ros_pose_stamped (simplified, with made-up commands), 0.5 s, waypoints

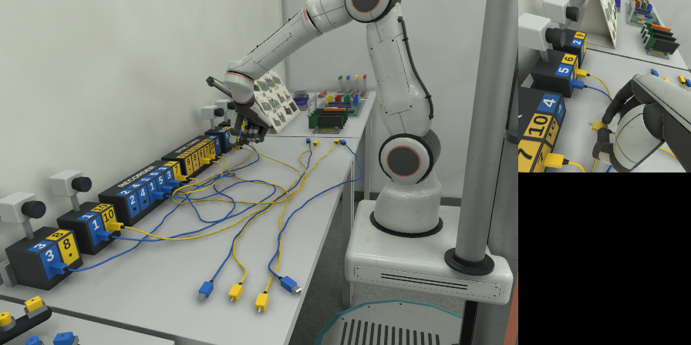R 602 -229 53, 36 6 -93, -22 -96 -15, 1, tips 24 50 155, 26 81 157, 9 64 89, -14 61 79, -31 59 73. Base. Camera 86 891 429, 35 -87 -36, -94 -34 -8
pose: {position: {x: 0.6017, y: -0.2287, z: 0.0535}, orientation: {x: -0.974, y: 0.125, z: -0.180, w: 0.054}}
gripper: {position: 0.0013}
thumb: {thumb_x: 0.0245, thumb_y: 0.0499, thumb_z: 0.1548}
index: {index_x: 0.0257, index_y: 0.0807, index_z: 0.1566}
middle: {middle_x: 0.0094, middle_y: 0.0642, middle_z: 0.0895}
ring: {ring_x: -0.0141, ring_y: 0.0613, ring_z: 0.0794}
little: {little_x: -0.0310, little_y: 0.0591, little_z: 0.0725}
base: {forward: 0.0000, left: 0.0000, turn_left: 0.000}

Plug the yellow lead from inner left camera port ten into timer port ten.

pose: {position: {x: 0.6552, y: -0.2069, z: 0.0315}, orientation: {x: -0.978, y: 0.036, z: -0.186, w: 0.091}}
gripper: {position: 0.0005}
thumb: {thumb_x: 0.0264, thumb_y: 0.0629, thumb_z: 0.1485}
index: {index_x: 0.0275, index_y: 0.0697, index_z: 0.1506}
middle: {middle_x: 0.0094, middle_y: 0.0639, middle_z: 0.0896}
ring: {ring_x: -0.0143, ring_y: 0.0617, ring_z: 0.0787}
little: {little_x: -0.0304, little_y: 0.0591, little_z: 0.0727}
base: {forward: 0.0000, left: 0.0004, turn_left: 0.000}
